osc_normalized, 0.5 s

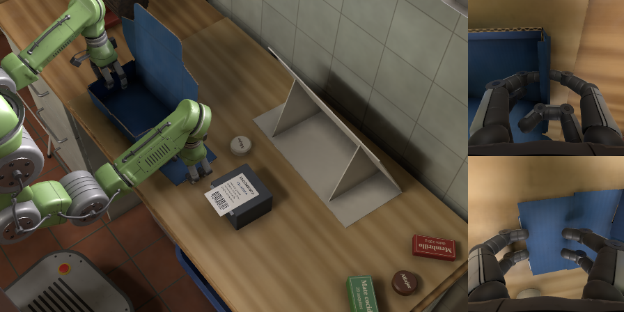R 477 -228 14, 3 19 -98, 16 97 19, 46, tips 19 -31 129, 18 30 130, -18 31 131, -18 -35 130. L 525 125 57, 0 -10 -99, 17 98 -10, 4, tips 19 9 140, 18 -11 134, -18 -41 146, -18 -21 86. Base. Camera -92 -913 1298, 43 39 -82, 67 -75 0

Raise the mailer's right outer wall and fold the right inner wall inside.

[0.005, 0.022, 0.137, 0.000, 0.000, 0.000, 0.27, -0.003, 0.005, 0.007, 0.000, 0.000, 0.000, 0.000, 0.000, 0.000, 0.000, 0.033, -0.003, 0.001, -0.002, 0.000, 0.000, 0.000, 0.000, 1.00, 0.000, 0.000, 0.000, 0.000, 0.000, 0.000, 0.000, 0.000, 0.000, 0.000, 0.000, 0.000, 0.000, 0.000, 0.000]
